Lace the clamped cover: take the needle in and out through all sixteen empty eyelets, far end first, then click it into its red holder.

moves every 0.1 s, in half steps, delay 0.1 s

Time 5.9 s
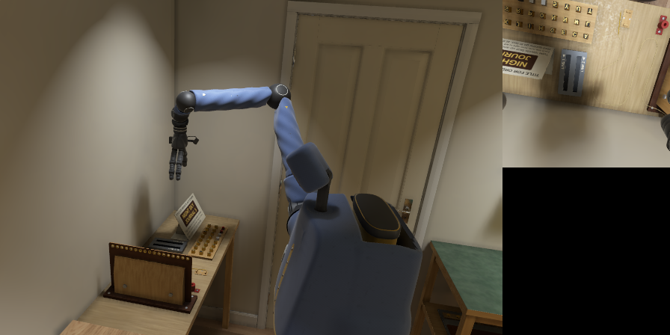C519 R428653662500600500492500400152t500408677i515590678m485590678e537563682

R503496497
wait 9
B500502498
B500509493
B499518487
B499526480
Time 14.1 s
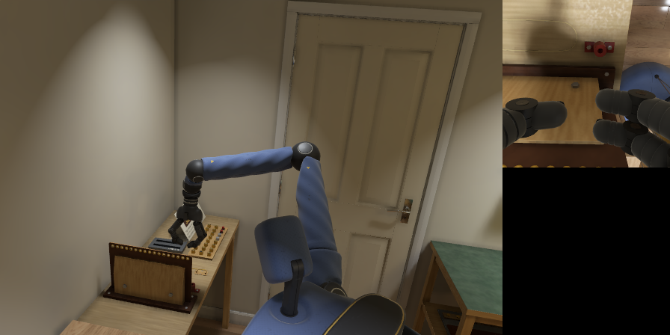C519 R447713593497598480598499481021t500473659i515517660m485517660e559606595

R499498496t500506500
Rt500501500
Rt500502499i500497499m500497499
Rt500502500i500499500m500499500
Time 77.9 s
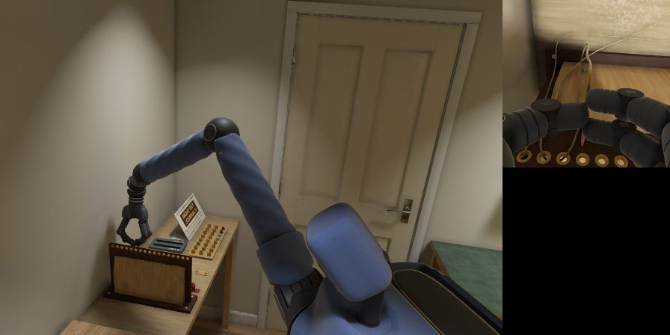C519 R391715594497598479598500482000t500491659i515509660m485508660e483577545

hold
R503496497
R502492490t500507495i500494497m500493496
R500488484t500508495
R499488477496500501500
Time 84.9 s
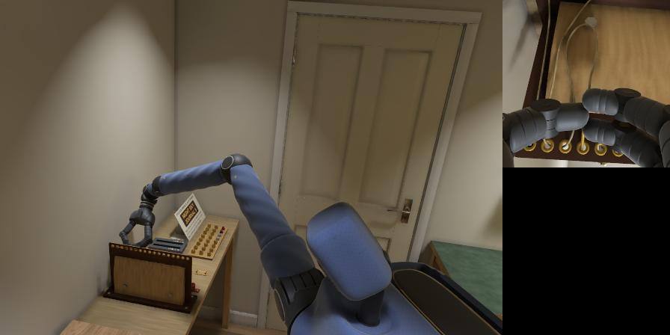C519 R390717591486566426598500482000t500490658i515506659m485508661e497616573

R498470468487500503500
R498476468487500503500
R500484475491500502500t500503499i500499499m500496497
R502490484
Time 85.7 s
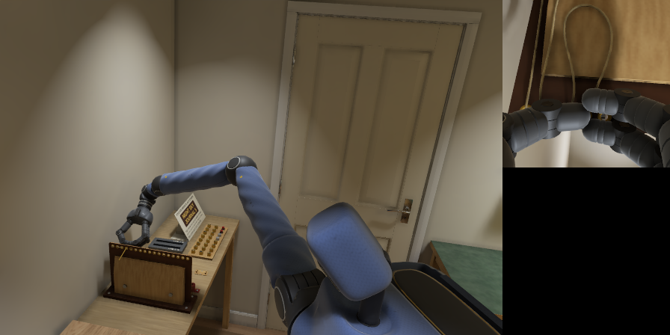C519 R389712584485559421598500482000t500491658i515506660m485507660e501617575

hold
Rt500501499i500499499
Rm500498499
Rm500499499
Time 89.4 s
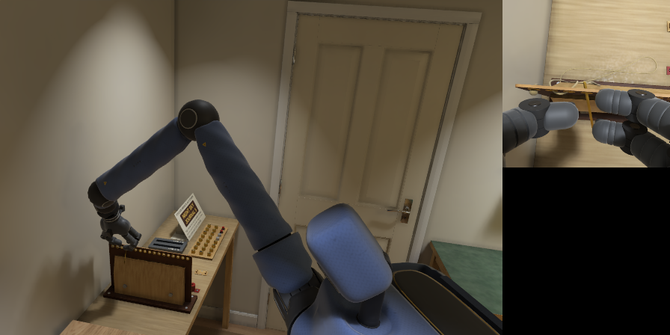C519 R388706575508587549598500483013t500481658i515517660m485517660e465560511

R504542493537502493500e422560481
R504542493532500494500e430564491
R505532495524500496500e445556499
R505514497513500497500e467536500
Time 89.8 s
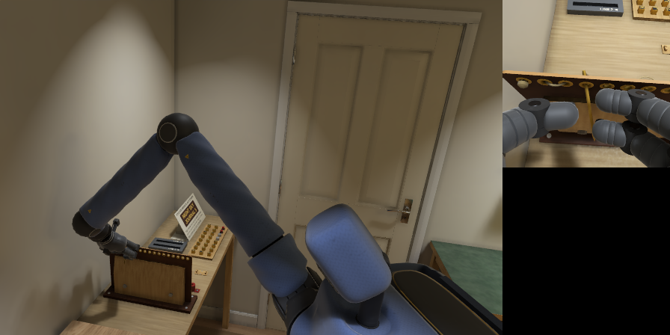C519 R388714575512574566598500482013t500481658i515517660m485517660e455568509

R505500497
hold
hold
R507502504t500505500i500495500m500495500e496518517
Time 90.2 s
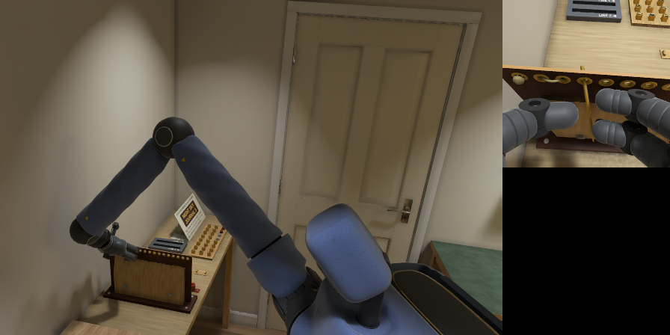C519 R388715574512572568598500482013t500481658i515517660m485517660e452571508

R510508509e501522531
R511506507i500495500m500495500e498520524
Rt500504500i500495500m500495500
Ri500495500m500495500
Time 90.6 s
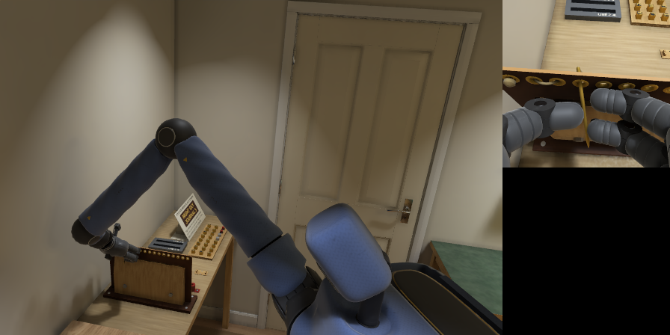C519 R389717576513572568598500482002t500487658i515511660m485511660e453573512

Rt500499500i500500499m500500499
R502496499t500501498i500499498m500499498
hold
Rt500503498i500497499m500497499
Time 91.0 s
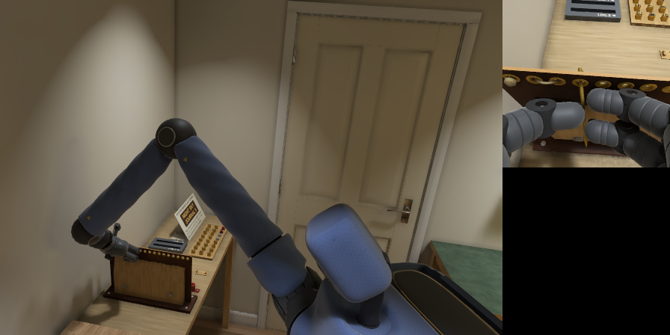C519 R389716576513572568598500482000t500487657i515509659m485510659e453573512

R502496499498500501500t500502500i500498500
R497494497489500503500t500502500m500498500e522514545
R494492499481500503500e542522579
R497496497485500502500t500502499i500499500e531526565
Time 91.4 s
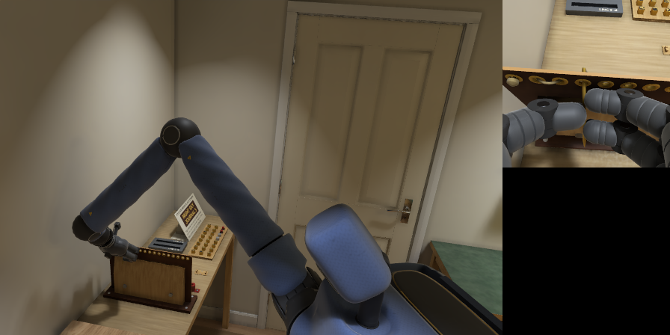C519 R389716575512576564598500482000t500489658i515508659m485508659e456573516

R499502496498500501500m500499500e504528534
R500504494515502498500t500502499m500498499e472536505
R502506499526502496500i500498500e451544488
R502506500519500497500i500499500m500499500
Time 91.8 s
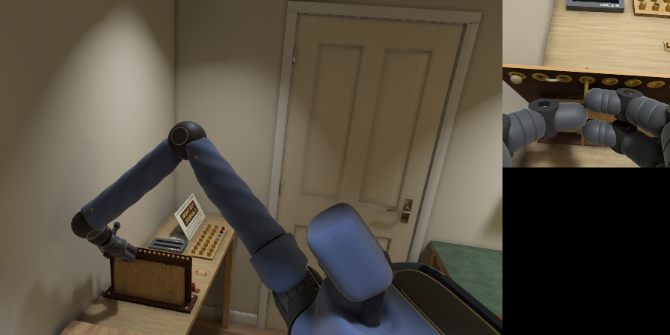C519 R388717575512572568598500482000t500489657i515508659m485508659e456579524

R504500501
Ri500498500m500499500
hold
hold
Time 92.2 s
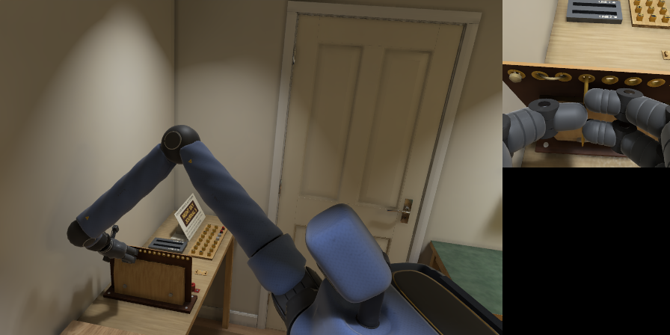C519 R388717575513570570598500482000t500489657i515507659m485508659e454580523

Rt500501500i500499500
Rt500499500i500501500m500501500
Rt500498500i500503500m500503500
Rt500496500i500504500m500504500
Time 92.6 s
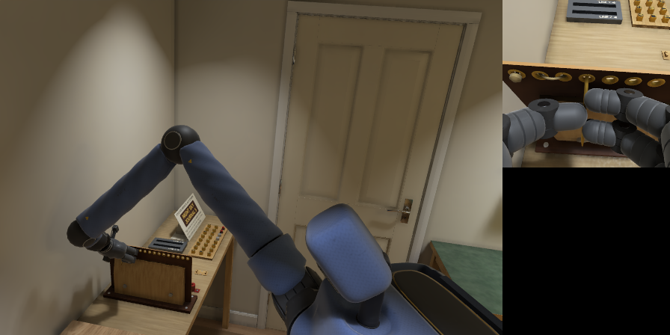C519 R388717575513570570598500482000t500489657i515508659m485508659e454580523

Rt500495500i500505500m500505500
Rt500493501i500507501m500507501
Rt500496501
hold
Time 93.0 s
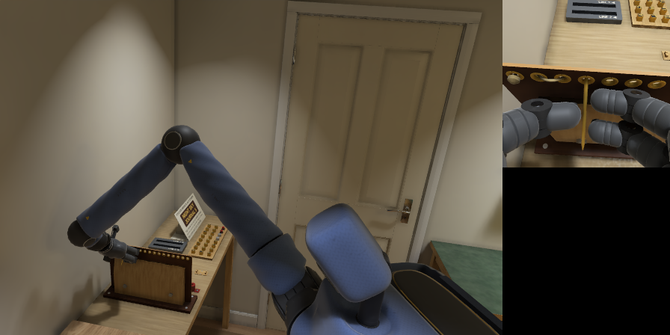C519 R388718576513570570598500482011t500482658i515515660m485515660e454580523

hold
Ri500501500
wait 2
R504490501498500501500
R503486503496500501500
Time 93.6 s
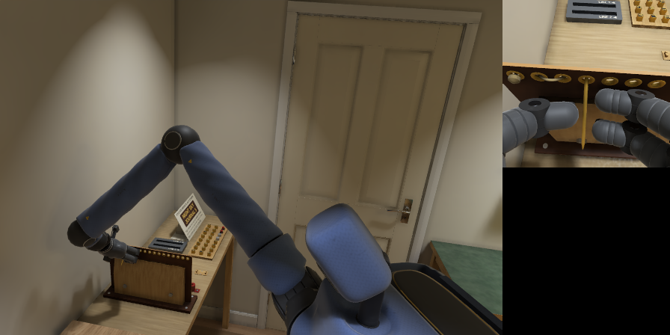C519 R388717576513571570598500482013t500481658i515517660m485517660e455580523

R503488503
hold
hold
hold
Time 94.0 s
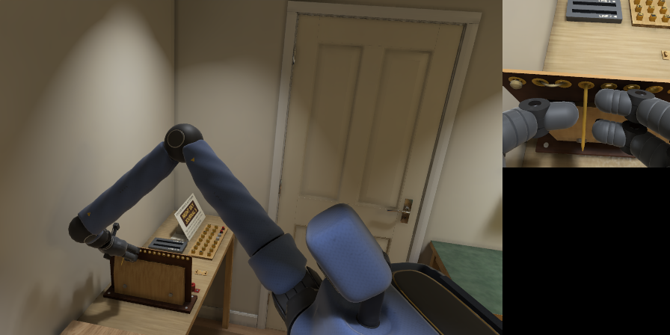C519 R388716576513571569598500482012t500481658i515517660m485517660e456579524

Rt500504500i500496500m500496500
Rt500505500m500495500
Rt500505500i500496501m500495500
Rt500504500i500496501m500495500
Rt500504500i500496501m500495500
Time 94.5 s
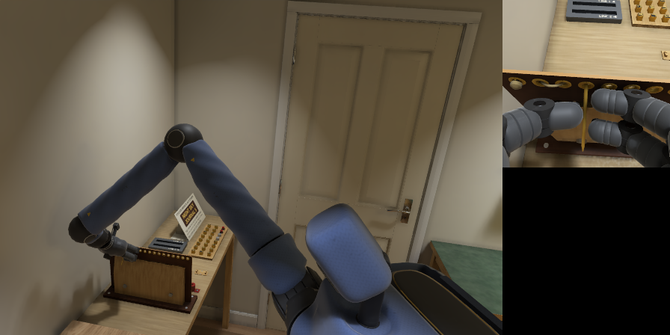C519 R388716576513571569598500482003t500487658i515512660m485512660e456579524

Ri500495500m500495500
R502496499498500501500t500504500m500497500
R502494499494500500500t500501498i500499499m500498498
R503496497491500502500t500501498
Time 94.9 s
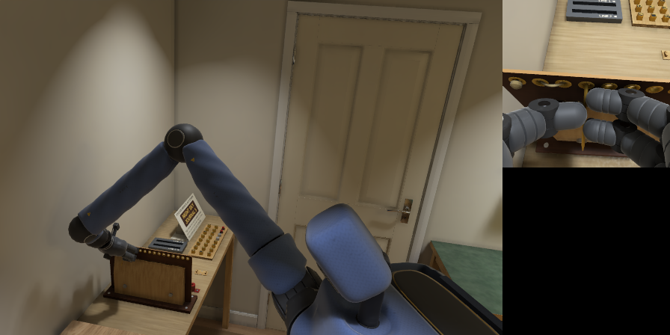C519 R388716576512572568598500482000t500489659i515509661m485508661e458579525

R502500490489500503500t500503498i500497498m500496498
R499504479487500503500m500497499
R497506464487502503500t500504499i500497499
R494502451488506505500t500504498i500497499m500496499
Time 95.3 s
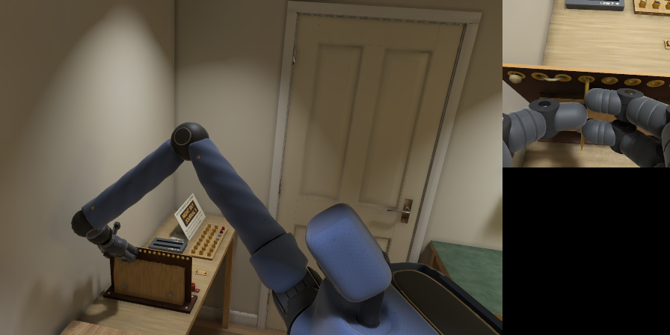C519 R388717573511578561598500482000t500490658i515508660m485507660e461579529

R490480432484514513500t500505497i500496498m500496498
R488456415477522517500m500495498
R490444407474530520500t500506497i500495498
R488444406472538520500t500506496i500495497m500495497
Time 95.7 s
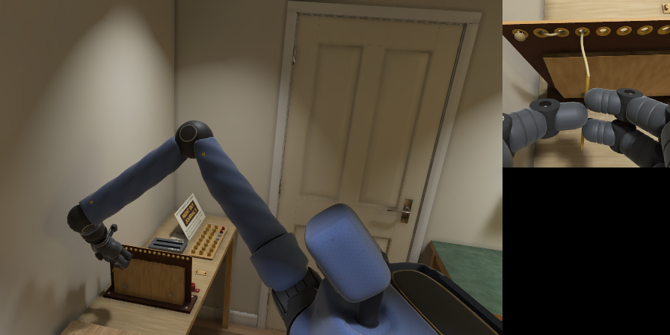C519 R385714560510585552596506472000t500490659i515508660m485507660e465577531

R487452412473548518500
R485460418473558518500t500507496i500494497m500494497e503498503
R485464420473564516500t500507495i500494496m500494496e503500503
R487460419473566516500t500508495m500493496
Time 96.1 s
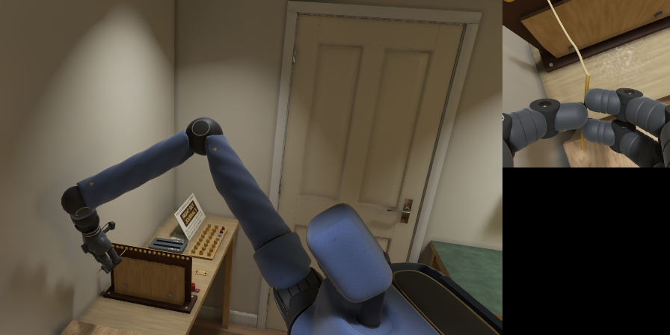C519 R382704538511595528575511435000t500490659i515508660m485507660e471574534

R491462419473566516500e517516529
R491464421473564516500e522510526
R491464419474564514500
R492466426476564515500
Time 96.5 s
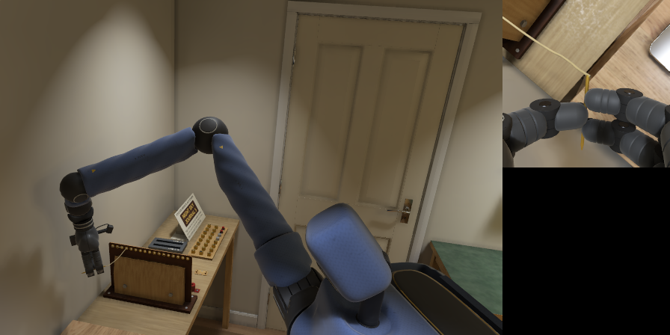C519 R379697520507600505535503406000t500490659i515508660m485507660e477577541

R497478454480566514500
R504488484487568511500
R513502522499568506500e528530538
R518512550506568501500e523504516
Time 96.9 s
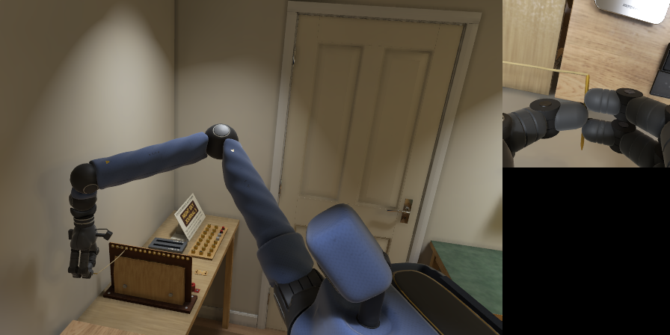C519 R378693513497600494486493401000t500490659i515508660m485507660e485585552

R519516563508568500500e517508515
R520520569511570499500e511502507
R520520569513568499500e505492497
R520518569513568499500e500496498
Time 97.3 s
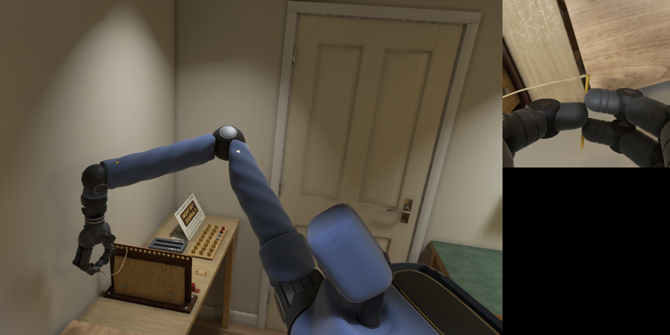C519 R382698527497600502439499421000t500490659i515508660m485507660e489584554

R520518569513568499500e495488488
R520520569513568499500i500493495e488492489
R520520567512564501500e489510501
R519524564510558502500e489508501
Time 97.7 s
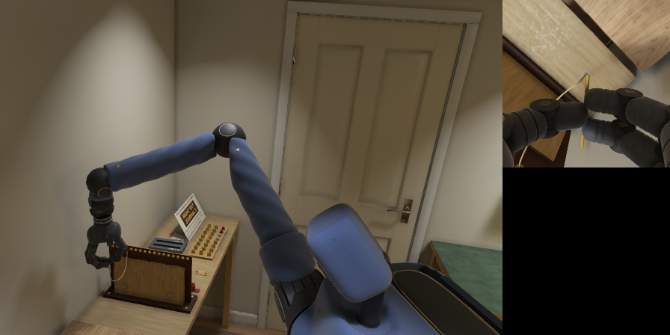C519 R386703543501599511408505462000t500490659i515508660m485507660e489583553

R518526560509550504500e489500493
R517526556509542504500e493510502
R516528553509540506500
R516530553509538506500
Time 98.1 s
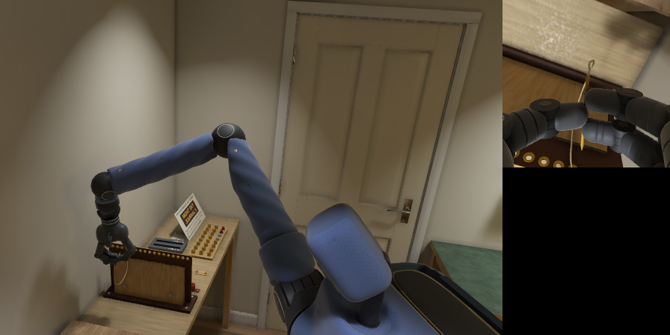C519 R389710557503599517400504498000t500490659i515508660m485507660e489585554

R512524542507530504500
R510514527505520503500
R506502510t500507496i500494496m500495497
R504496501502502500500t500505497m500496498
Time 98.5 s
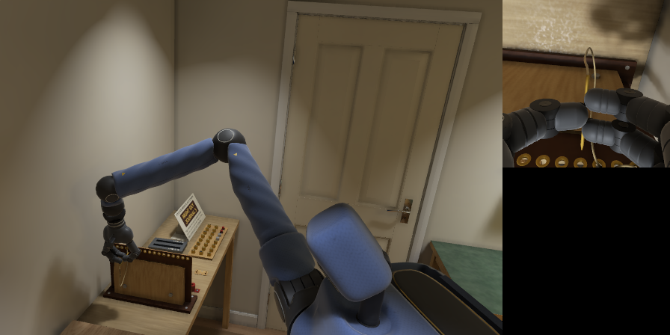C519 R391715565504598520402500518000t500490659i515508660m485507660e489589557

hold
R502498499502500500500
hold
hold
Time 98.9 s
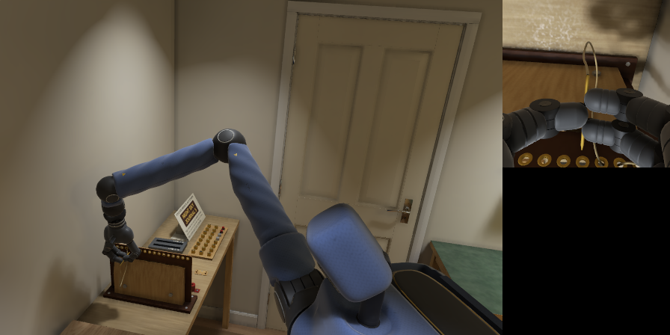C519 R391715565504598521402500518000t500490659i515508660m485507660e489589557

hold
R503492505
R503492513t500507496i500493495m500494497
R505492520504500499500
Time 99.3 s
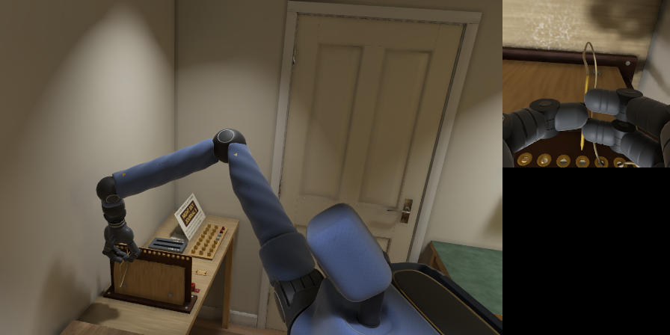C519 R391714566504598521402500518000t500490659i515508660m485507660e489589557

R507494520511500499500
R504496516521500497500i500492495
R503500511530500495500
R504504509535500492500t500508495m500493496e429470437
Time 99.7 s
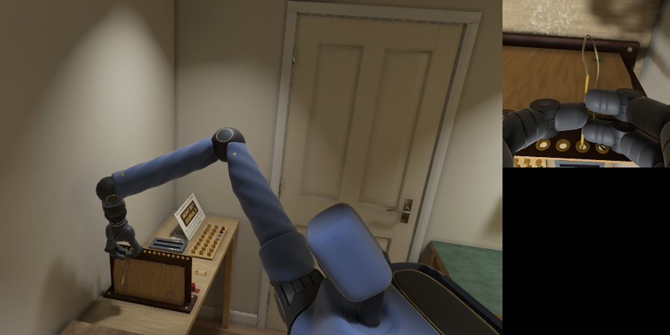C519 R391714571505595532402500518000t500490659i515508660m485507660e484585552

R504506507537500493500t500509495i500491494m500492496e415458411
R504504507539500493500t500508495i500492494m500493496
R504504507539500493500t500509495i500491494m500492496e414492423
R506504508534500494500t500510493i500490493m500491495
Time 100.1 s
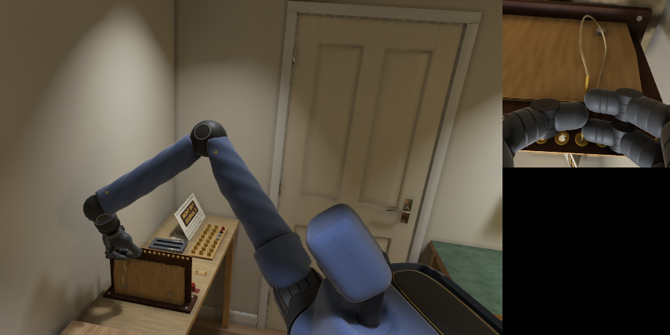C519 R392716574511582556402500518000t500490659i515508660m485507660e467578534

R504504507530500495500t500512493i500491495m500490494
R505504505524500496500t500511493
R503502503517500498500t500512492
hold
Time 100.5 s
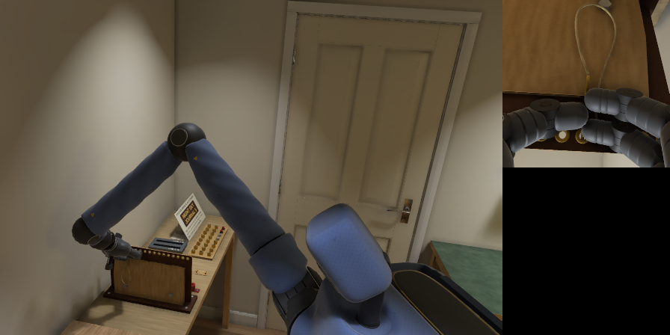C519 R392716575513570571402500518000t500490659i515508660m485507660e457579525

R503500503t500510494i500492496m500492495
Rt500507495i500494497m500494496
Rt500505497i500496498m500496497
R503500503502500499500t500503498i500498499m500497498
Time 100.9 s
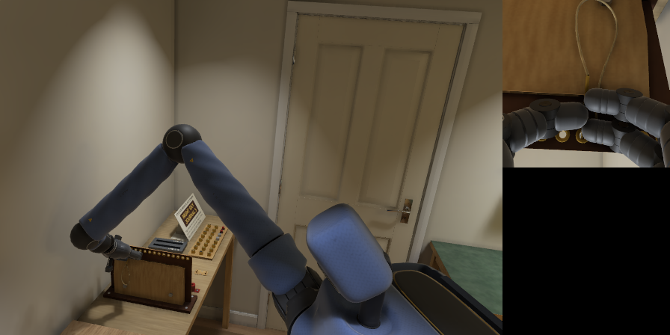C519 R392716575513567573402500518000t500490658i515507660m485507660e455579523

hold
R504500501500500500500t500501499i500501500m500500499
Rt500496500i500506501m500506500
Rt500493500i500509501m500510500
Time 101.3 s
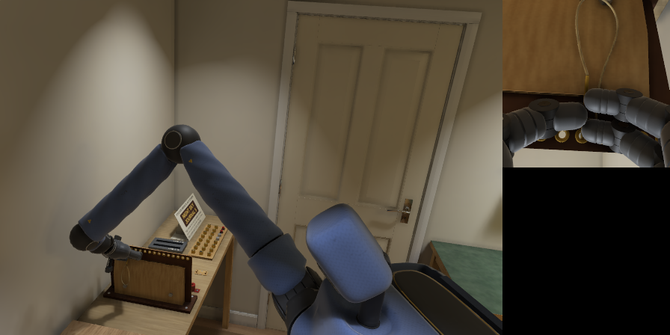C519 R392717575513567573402500518000t500489658i515508659m485507660e455580523

Rt500492501i500509501
Ri500505500
R502494499m500503501
R502494499
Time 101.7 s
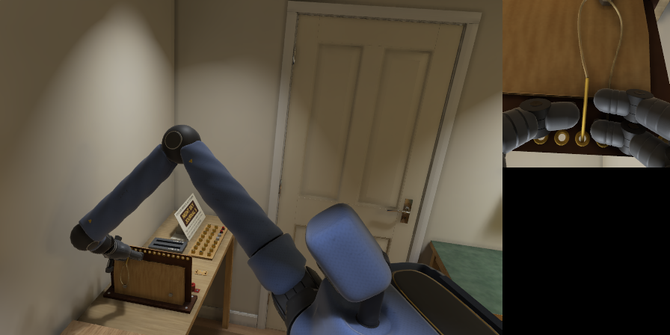C519 R392717576513567573402500518012t500482658i515517660m485516660e455580523

hold
hold
R502498499m500501500
R502502492
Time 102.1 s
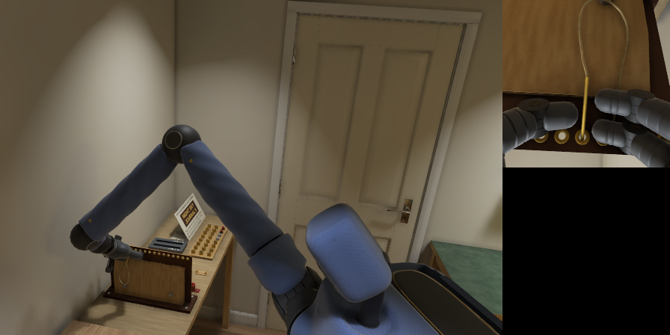C519 R392717576513567573402500518013t500481659i515517660m485517660e455580523

R502508484496500501500
R500516475493500502500
R499520471491500502500t500501500
R499518473494500500500
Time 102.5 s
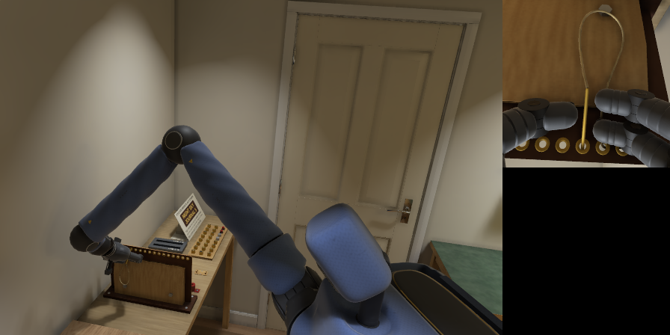C519 R392720572513569571402500518014t500481659i515517660m485517660e454581524

R499512479494500500500
R499504487
hold
hold
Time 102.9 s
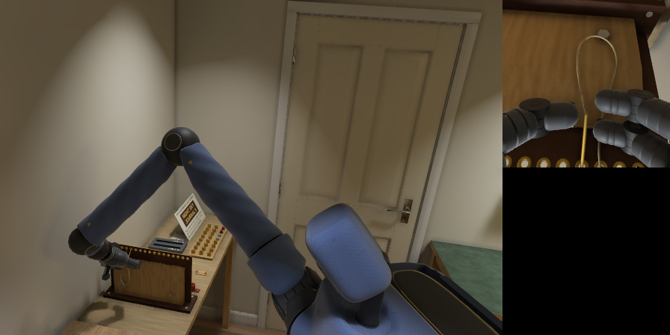C519 R391723569513572568402500518013t500482659i515517660m485517660e454582524

R502496499
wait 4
R502498499t500505500i500495500m500495500
hold
R502496499i500495500m500495500
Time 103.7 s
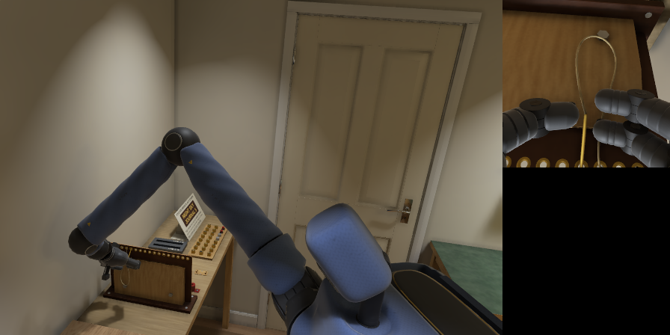C519 R391723569513572568402500518011t500483659i515516660m485517660e454582524

Rt500504500i500495500m500495500
Ri500495500m500495500
Rt500504500i500495500m500495500
Rt500499500i500499500m500499500
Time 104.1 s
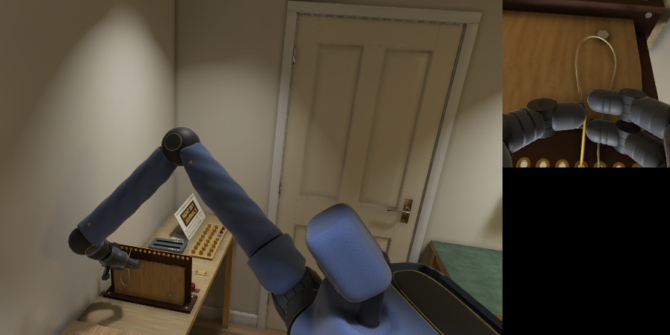C519 R391723569513572568402500518000t500489659i515509660m485509660e454582524

Rt500502499i500498499m500498499
R501492496502500500500t500503498i500498499m500497498
R502484492504500499500t500504498i500497499
R501474494508500500500
